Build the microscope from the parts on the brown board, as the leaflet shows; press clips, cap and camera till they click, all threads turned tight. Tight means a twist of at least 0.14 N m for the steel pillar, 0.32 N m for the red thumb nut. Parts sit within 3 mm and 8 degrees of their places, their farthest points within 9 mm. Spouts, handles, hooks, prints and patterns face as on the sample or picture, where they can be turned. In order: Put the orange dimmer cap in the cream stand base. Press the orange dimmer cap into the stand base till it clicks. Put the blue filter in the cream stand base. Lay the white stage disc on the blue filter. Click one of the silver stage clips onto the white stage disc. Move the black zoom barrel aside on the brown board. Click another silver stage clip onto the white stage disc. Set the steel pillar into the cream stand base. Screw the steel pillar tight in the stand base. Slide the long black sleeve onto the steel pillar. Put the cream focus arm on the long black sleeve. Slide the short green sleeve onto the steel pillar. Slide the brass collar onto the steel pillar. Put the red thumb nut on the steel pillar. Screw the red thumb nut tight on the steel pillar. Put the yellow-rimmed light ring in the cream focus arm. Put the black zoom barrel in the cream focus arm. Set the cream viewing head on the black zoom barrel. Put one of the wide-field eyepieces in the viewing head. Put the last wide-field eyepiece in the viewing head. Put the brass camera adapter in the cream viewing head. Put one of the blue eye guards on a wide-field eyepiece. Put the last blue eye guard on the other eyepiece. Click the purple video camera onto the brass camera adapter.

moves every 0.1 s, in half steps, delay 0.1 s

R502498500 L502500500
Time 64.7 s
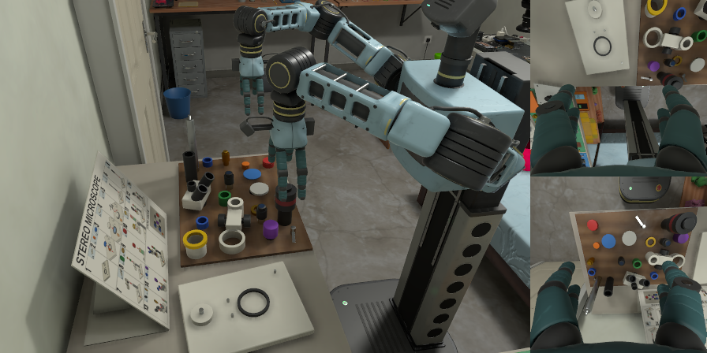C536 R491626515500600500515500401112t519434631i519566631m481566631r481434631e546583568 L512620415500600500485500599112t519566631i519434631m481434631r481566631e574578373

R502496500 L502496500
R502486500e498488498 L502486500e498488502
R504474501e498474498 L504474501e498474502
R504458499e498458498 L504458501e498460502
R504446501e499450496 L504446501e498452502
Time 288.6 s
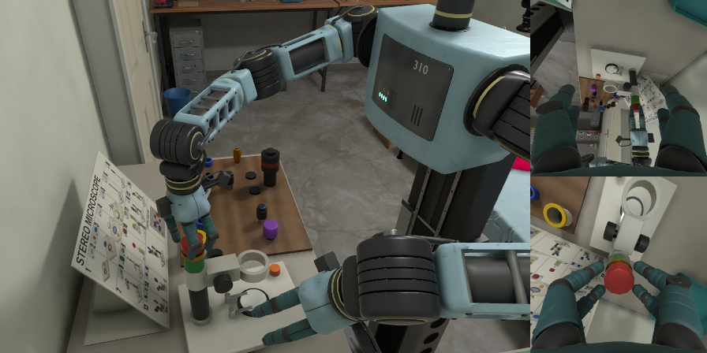C536 R466639386501600500578500438038t518473631i519527631m481528630r481473630e497583457 L516618335475584549411500454112t519566631i519434631m481434631r481566631e606564309

R501498503500350500500m500499501r500501501
R501498503500350500500
R503498503500350500500
R503498503498350499500m500499500
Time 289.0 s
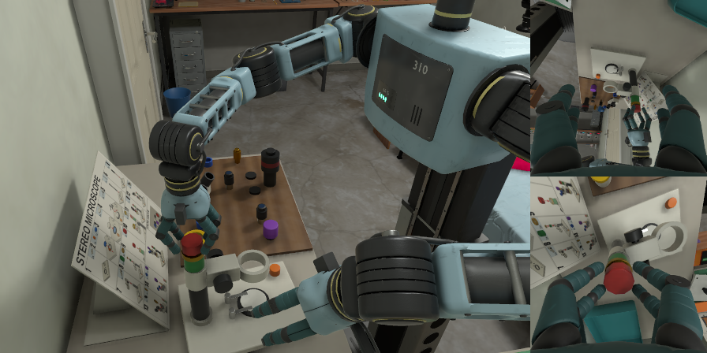C536 R466639386500600501598499520037t518473631i519526631m481527631r481473631e497581456 L516618335475584549411500454112t519566631i519434631m481434631r481566631e606564309

R503498503498352499500
R502498505498352499500
R502498505500350500500
R502500505500350500500
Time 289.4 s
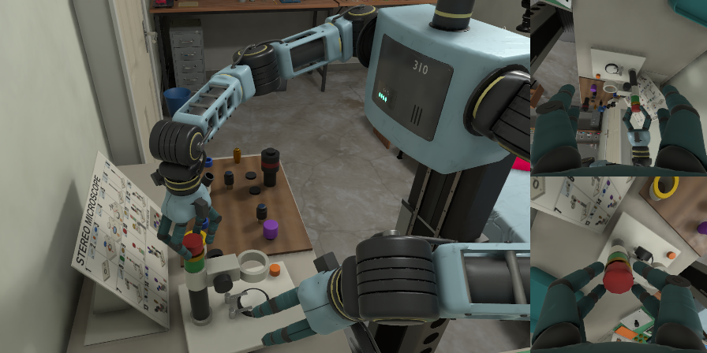C536 R466639386501600501548499588037t518473631i519526631m481527631r481474631e497580457 L516618335475584549411500454112t519566631i519434631m481434631r481566631e606564309

R501500503499350502500
R501498503498350499500
R501498503498350499500
R500498504500350500500
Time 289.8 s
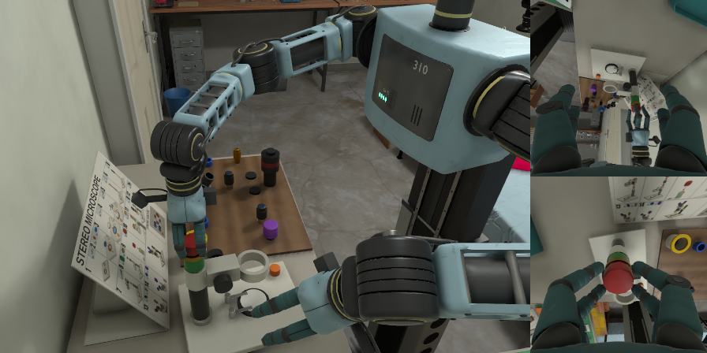C536 R466639386500600501463500593037t518473631i519526631m481527631r481474631e496579457 L516618335475584549411500454112t519566631i519434631m481434631r481566631e606564309

R502498505500352500500
R503498503500352500500
R503498503498350499500
R501498503498350499500
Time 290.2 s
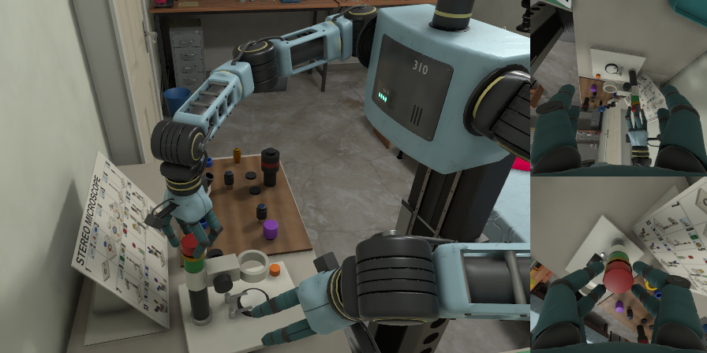C536 R466639386500600501405500532037t518473631i519526631m481527631r481474631e496578457 L516618335475584549411500454112t519566631i519434631m481434631r481566631e606564309

R500498504500350500500
R500500504500350500500
R502500505500360500500
R503498503500376500500
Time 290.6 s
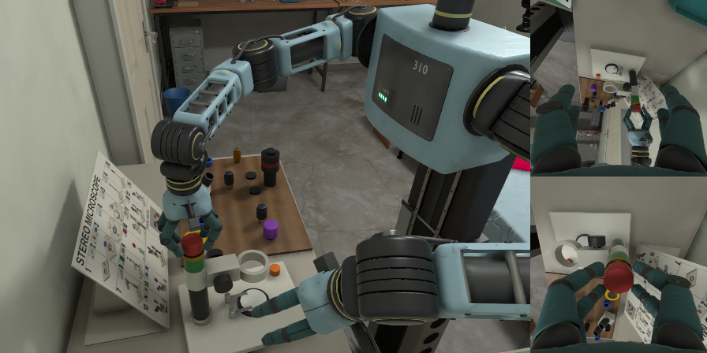C536 R466639386500600500414500448037t518473631i519526631m481527631r481474631e496578457 L516618335475584549411500454112t519566631i519434631m481434631r481566631e606564309

R503498503500408500500
R501498503500446500500
hold
hold
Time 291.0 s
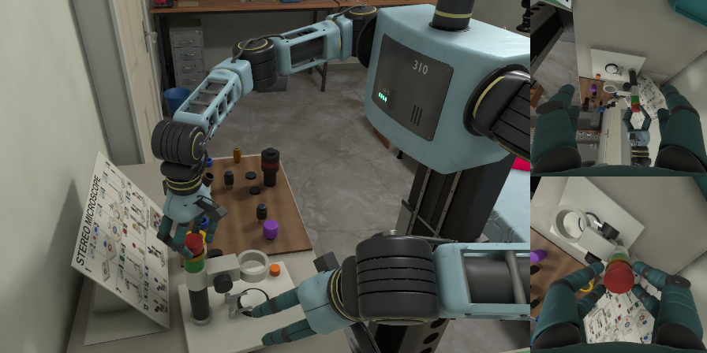C536 R466639386500600500442500418037t518473631i519526631m481527631r481474631e496577457 L516618335475584549411500454112t519566631i519434631m481434631r481566631e606564309

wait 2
R502498505500502500500t500504500i500495500m500495500r500506500
R502498505500506500500
R503498503500508500500t500504500m500495500
R503500503500510500500t500504500i500495500m500495500r500506500
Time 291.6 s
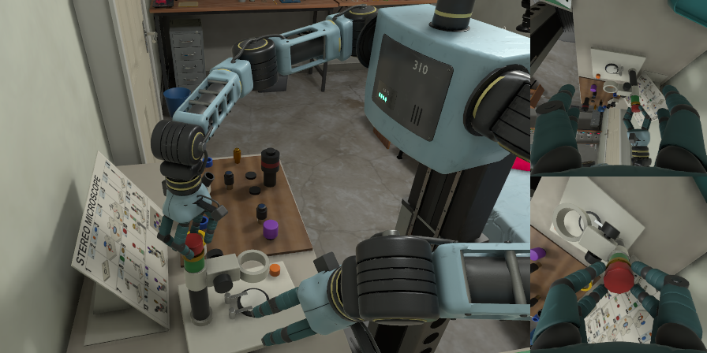C536 R466639386500600500441500419030t518477631i519523631m481523631r481478631e496577457 L516618335475584549411500454112t519566631i519434631m481434631r481566631e606564309

R503500503500510500500t500504500m500495500r500505500
R502500505498516499500t500504500i500495500m500499500r500503500
R500498504498554499500t500505499i500492498m500490497r500509497
R501500503498600499500t500511496i500482493m500480492r500518492e503510497
